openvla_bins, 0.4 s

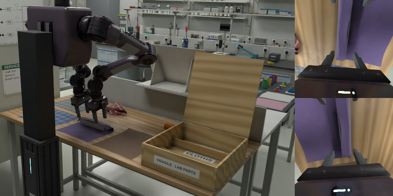R -266 119 1781, 7 90 43, 57 -39 72, 61. L -379 92 1858, 7 90 43, -57 39 -72, 60. Base. Camera 1544, 4 -96 -28

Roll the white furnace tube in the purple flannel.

131 131 134 106 123 142 148 132 131 134 105 123 142 147 128 128 128
